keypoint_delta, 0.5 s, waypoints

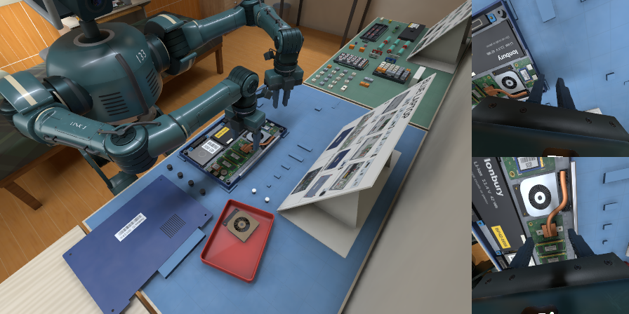R 13 540 529, 3 100 0, 79 -2 -61, 68. L 134 512 677, 0 100 0, 96 0 29, 24. Base. Camera 594, -3 76 65, 100 3 0

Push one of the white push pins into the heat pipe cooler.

R375460352533509482562475560 L463494317495501514506501490 B500500500
